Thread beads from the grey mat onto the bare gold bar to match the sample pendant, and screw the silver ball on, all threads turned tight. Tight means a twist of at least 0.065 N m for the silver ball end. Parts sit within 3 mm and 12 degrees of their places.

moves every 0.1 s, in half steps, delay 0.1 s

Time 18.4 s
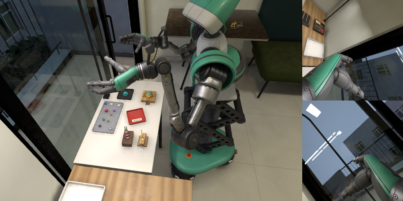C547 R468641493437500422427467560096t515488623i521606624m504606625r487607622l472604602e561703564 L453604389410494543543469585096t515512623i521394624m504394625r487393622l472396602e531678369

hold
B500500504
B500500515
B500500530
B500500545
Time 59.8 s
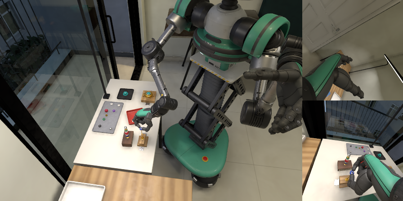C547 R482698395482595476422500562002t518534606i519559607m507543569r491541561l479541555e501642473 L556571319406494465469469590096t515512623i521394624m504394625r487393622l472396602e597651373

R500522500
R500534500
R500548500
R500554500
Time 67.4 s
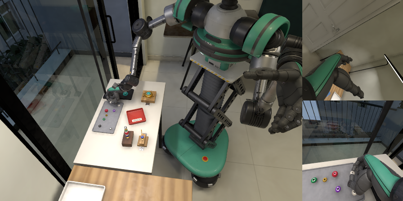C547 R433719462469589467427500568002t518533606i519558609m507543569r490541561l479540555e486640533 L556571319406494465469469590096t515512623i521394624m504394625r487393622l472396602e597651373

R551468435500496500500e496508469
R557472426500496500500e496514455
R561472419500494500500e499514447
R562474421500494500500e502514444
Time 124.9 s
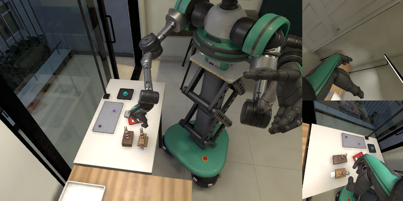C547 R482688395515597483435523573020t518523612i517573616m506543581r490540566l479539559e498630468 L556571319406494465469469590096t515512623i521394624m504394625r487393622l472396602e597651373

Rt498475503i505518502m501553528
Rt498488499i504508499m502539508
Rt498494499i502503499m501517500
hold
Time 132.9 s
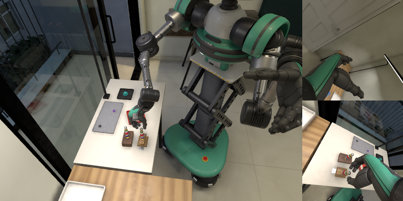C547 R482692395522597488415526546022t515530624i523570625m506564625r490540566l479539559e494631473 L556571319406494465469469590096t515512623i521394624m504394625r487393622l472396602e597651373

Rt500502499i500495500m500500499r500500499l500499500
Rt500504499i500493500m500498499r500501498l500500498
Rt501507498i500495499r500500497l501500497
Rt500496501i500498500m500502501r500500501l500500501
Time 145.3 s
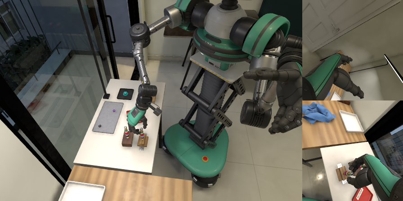C547 R482697394518597515425523438020t515529625i524565625m506564626r490540566l479539560e484622486 L556571319406494465469469590096t515512623i521394624m504394625r487393622l472396602e597651373

R502498499498396501500e492498520
R502500499497398499500
R500498500499398498500
R500500500500398500500
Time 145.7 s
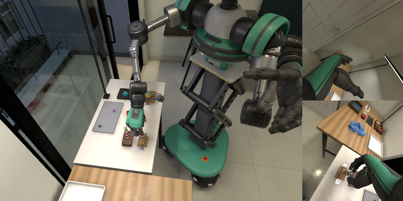C547 R482696395502597523489523403020t515529625i524565625m506564626r490540566l479539560e483623488 L556571319406494465469469590096t515512623i521394624m504394625r487393622l472396602e597651373

R502500499500398500500
R503500501500398500500
R503498501498394501500
R503500501498392501500e537500438
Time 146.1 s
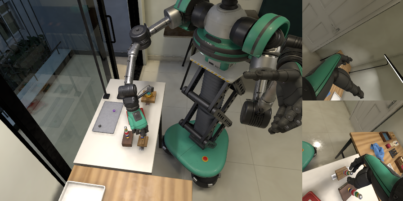C547 R481696395488597520551523417020t515529625i524565625m506564626r490540566l479539560e486626483 L556571319406494465469469590096t515512623i521394624m504394625r487393622l472396602e597651373

R503500501500394500500
R501498502500394500500
R501500502501394502500
R499500503501414502500
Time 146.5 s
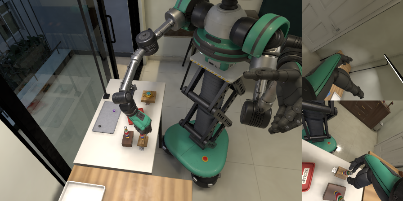C547 R481697394478598503597522487020t515529625i524565625m506564626r490540566l479539560e501625464 L556571319406494465469469590096t515512623i521394624m504394625r487393622l472396602e597651373

R502500504501440502500e580486432
R502498504499464503500e547492464
R499498503499484503500
hold
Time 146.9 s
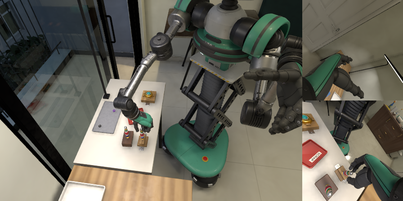C547 R482696394478597493594523525020t515529625i524565625m506564626r490540566l479539560e511623455 L556571319406494465469469590096t515512623i521394624m504394625r487393622l472396602e597651373

hold
hold
R501498502500500500500t500506500i500495500m500494500
Re486502507
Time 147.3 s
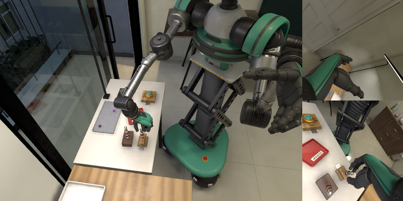C547 R481696395478597494594523526020t515529625i524565625m506564626r490540566l479539560e511623455 L556571319406494465469469590096t515512623i521394624m504394625r487393622l472396602e597651373

R501500502500500500500t500506500i500494500m500494500e485502510
Rt500506500i500494500m500494500e488502508
R498500501500502500500t500502500i500494500m500494500
R500498500500506500500m500500499
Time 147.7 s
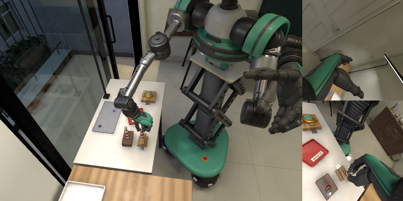C547 R481697395478597494594523526007t515535625i524558626m507557626r490540566l479539560e508624457 L556571319406494465469469590096t515512623i521394624m504394625r487393622l472396602e597651373

R502498499500524500500t501507498i499498499m500498498l500500499
R500500500500550500500t501513496i499497498m499496497r500500497l501500498
R497498499500580500500t502514496i499496498m499494498l501500497
R497498499499602498500t501511496i499495498r500500497e429510579
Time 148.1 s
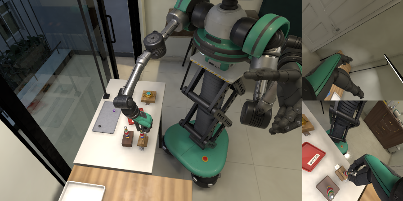C547 R481697395477597500597523500004t515538625i524557626m506557625r490540564l479539559e498625466 L556571319406494465469469590096t515512623i521394624m504394625r487393622l472396602e597651373

R499498498499612498500i498494498r500500497l501500497
R499498498499614498500i498493498r500500497
R499498498498614501500t503508498r500500497l501500498
R499498498498612501500r500500497l500500498e464484558
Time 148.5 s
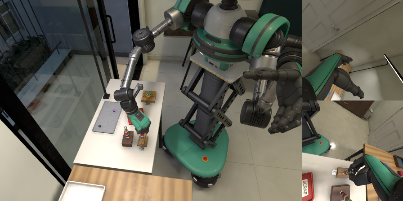C547 R481697395484597517566523429001t513540624i525558626m506553624r490540561l480539555e487626482 L556571319406494465469469590096t515512623i521394624m504394625r487393622l472396602e597651373

R499498498499608498500
R498500501499602498500t503509497i498492497r500501497l500501498
R498500501500602500500
R498498501500604500500
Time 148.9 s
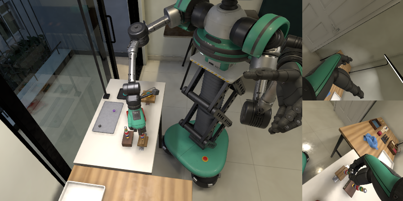C547 R482697395501597523497523403000t514540624i525557626m505553624r491541558l479540553e483622489 L556571319406494465469469590096t515512623i521394624m504394625r487393622l472396602e597651373

R498498501500608500500t504509497r499501499l500501499
R498498501500612500500
R498500501500614500500
R498500501500616500500i497491497m501499500r500501499l500501499
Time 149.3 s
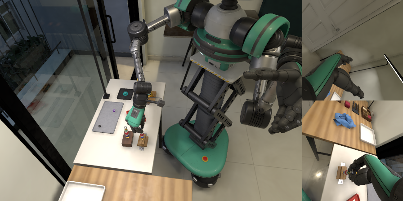C547 R482697395517597515428523434000t514540624i525557626m506553624r490541557l479541552e484623486 L556571319406494465469469590096t515512623i521394624m504394625r487393622l472396602e597651373

R500498500500618500500e529512450
R501498502502616499500
R502500504502616499500
R502500504502616499500e545514447
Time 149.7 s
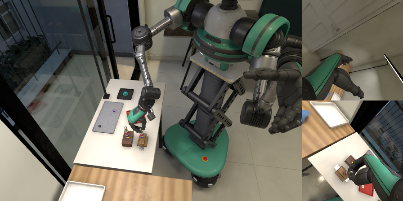C547 R482696395523597497403523511001t515540624i525558626m506552625r490542556l478542551e491627475 L556571319406494465469469590096t515512623i521394624m504394625r487393622l472396602e597651373

R502498504502616499500
R504498503501616497500
R504500503499614498500e552500446
R504500503500614500500
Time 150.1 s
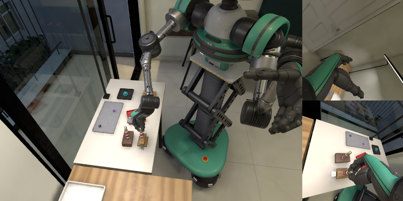C547 R482697395513597481446523581001t515539624i524558626m506552624r490542556l478542551e502628464 L556571319406494465469469590096t515512623i521394624m504394625r487393622l472396602e597651373

R503498501502604499500m500501501r500501500
R503500501502582499500
R500500500500554500500
R498500501500524500500t503508498i498491497m500501501
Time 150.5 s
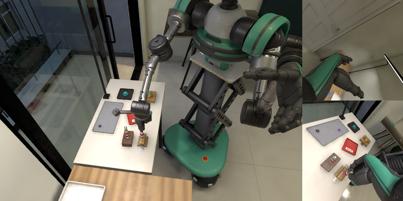C547 R482696395498597478510522597001t514540624i524558626m506552625r490543556l478542551e513625454 L556571319406494465469469590096t515512623i521394624m504394625r487393622l472396602e597651373

Rt503506498i498492497
Rr500500501l500500501
hold
Rt502504499i499496499m500501500
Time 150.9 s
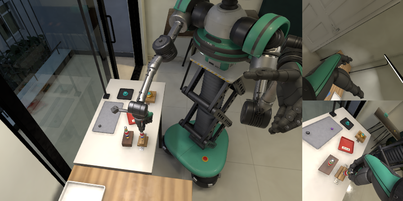C547 R482696395497597478515522596001t514539624i524558626m506552625r490543556l478542551e515625454 L556571319406494465469469590096t515512623i521394624m504394625r487393622l472396602e597651373

R500500500t500501500i500499500r500500499l500500499
Rt500499500i500501500
R500500500500498500500t500499500i500501500m500502500
R500500500498488501500t500498500i500502500m500503500
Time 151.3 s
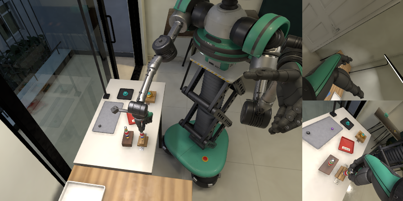C547 R482697395497597478515522596003t514538624i525559626m506552625r490543556l478542551e515625453 L556571319406494465469469590096t515512623i521394624m504394625r487393622l472396602e597651373

R500498500498468501500t500497500i500503500m500504501
R496500502500444500500t500492500i500507499m500511500r500498502l500500502e456510533
R496500502500418500500i499507498m500513500r500498506l501499503
R498500501501400502500t501494500i498505499m501513500l501498506
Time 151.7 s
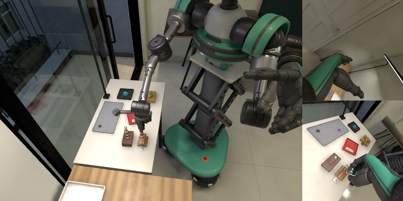C547 R481697395504597477485523596015t514533624i525565626m506560625r490541557l478541552e505627461 L556571319406494465469469590096t515512623i521394624m504394625r487393622l472396602e597651373

R499498498501394502500i499500500m501504501l500499503
R499498498500394500500i500497501m500498501r500500502e451488546
R499498498500394500500i500497500r500500502l500500502
R499498498500394500500
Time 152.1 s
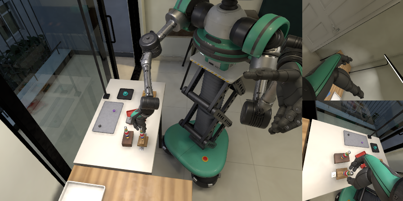C547 R482697395518597487421523557022t515529624i524566626m506566626r490541562l478540555e494626471 L556571319406494465469469590096t515512623i521394624m504394625r487393622l472396602e597651373

R499500498500396500500r500500502e459484549
R499500498500396500500r500500502l500500502
R502500499500394500500
R502498499500394500500r500500502e471486545
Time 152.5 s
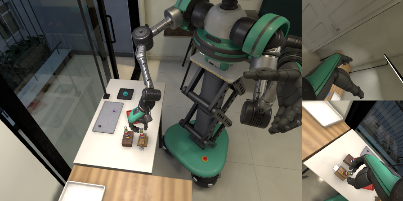C547 R482697395522597504404523484021t515529624i524565625m506565626r490541565l478540558e487623481 L556571319406494465469469590096t515512623i521394624m504394625r487393622l472396602e597651373

R502498499500394500500l501499501
R501498497499394498500
R501498497499396498500e488496526
R502498499498396501500
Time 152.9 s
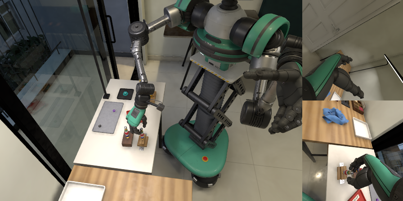C547 R482697395513597519444523421021t515529624i524565625m506565626r490540566l479539560e483621488 L556571319406494465469469590096t515512623i521394624m504394625r487393622l472396602e597651373

R502498499498398501500
R502500499499400498500
R502500499499398498500
R503500501500396500500
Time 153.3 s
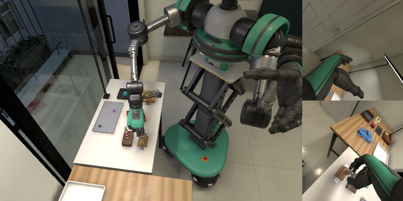C547 R482697395497597523514523404021t515529624i524565625m506565626r490540566l479539560e484624487 L556571319406494465469469590096t515512623i521394624m504394625r487393622l472396602e597651373

R503498501498396501500e524510457
R503500501498394501500
R501500502498394501500
R502502504501392502500
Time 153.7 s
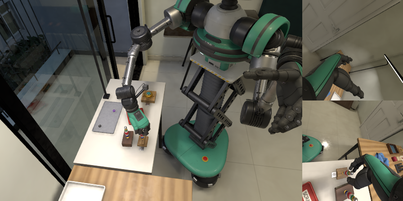C547 R482697395482597514577522441021t515529624i524565625m506565626r490540566l479539560e490626476 L556571319406494465469469590096t515512623i521394624m504394625r487393622l472396602e597651373

R501500502501392502500
R501498502501400502500
R501498502501420502500
R499498503501444502500
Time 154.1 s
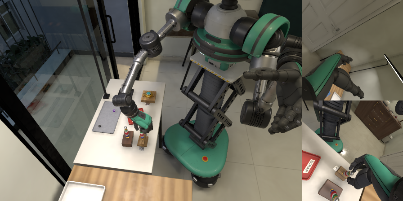C547 R482697395478598498597522509021t515529624i524565625m506565626r490540566l479539560e504625460 L556571319406494465469469590096t515512623i521394624m504394625r487393622l472396602e597651373

R498498501501472502500
hold
R498500501501498502500
hold
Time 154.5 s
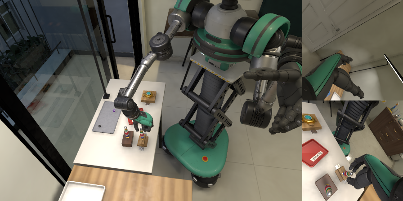C547 R482696395478597494594522527021t515529624i524565625m506565626r490540566l479539560e510623456 L556571319406494465469469590096t515512623i521394624m504394625r487393622l472396602e597651373

hold
Rt500504500i500497500m500495499
Rt500505500i500496500m500494499
R500500500500502500500t500505500i500496500
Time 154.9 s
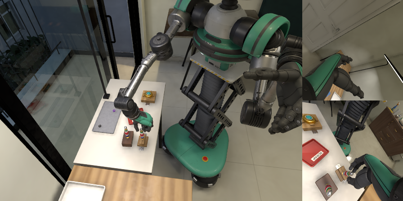C547 R482697395478597494594523527015t515531624i524563625m506561625r490540566l479539560e511623455 L556571319406494465469469590096t515512623i521394624m504394625r487393622l472396602e597651373

Rt500505500i500495500m500496500
R500500500t500504500i500495500m500496500
R500500500500504500500t500505500i500495500m500496500
R499500498500520500500t499500500i500495500m500501500e465504524
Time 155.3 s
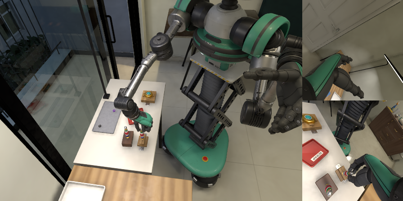C547 R482697395478597494594523525007t515535625i524558626m506557625r490540566l479539560e511623455 L556571319406494465469469590096t515512623i521394624m504394625r487393622l472396602e597651373

R499500498500536500500t500504498i500499499m500499499
R498500501499556498500t501508497i499498498m500497498r500500498l500501498
R499498498499584498500t502510497i499498499r500500497l501500497
R499498498500606500500i499496499m500496499l501500497
